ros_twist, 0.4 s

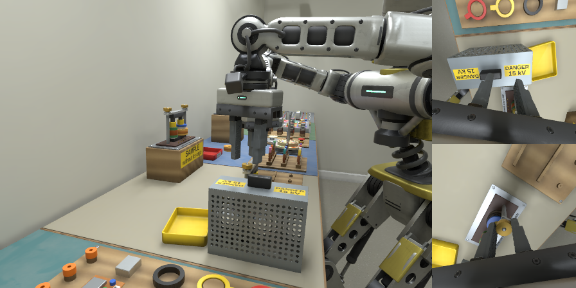R 439 -61 131, 0 0 -100, -98 -21 0, 25. L 568 214 199, 0 0 -100, 66 -75 0, 36. Base. Camera 739 704 335, -22 -95 -22, -98 22 2

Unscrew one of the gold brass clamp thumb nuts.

right_twist: {linear: {x: 0.000, y: 0.000, z: 0.000}, angular: {x: 0.00, y: 0.00, z: 2.23}}
right_gripper: {position: 0.000}
left_twist: {linear: {x: 0.022, y: -0.009, z: -0.001}, angular: {x: 0.02, y: -0.01, z: -1.59}}
left_gripper: {position: 0.036}
cmd_vel: {linear: {x: 0.000, y: 0.000}, angular: {z: 0.000}}
